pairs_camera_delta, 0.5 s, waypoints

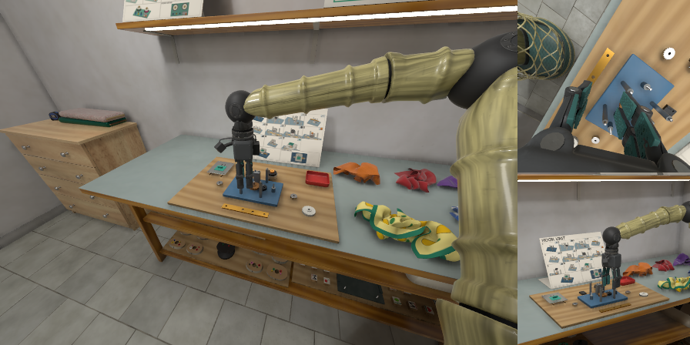R -46 20 591, 0 85 53, -3 -53 85, 50. Base. Head -7 32. Camera 464, 0 -84 -54

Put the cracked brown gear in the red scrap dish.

position x=+12 y=-33 z=+59 rotation rx=-0.4 ry=-18.8 rz=-12.3 grip=-1 | base forward=+0 left=+0 turn_left=+0.0
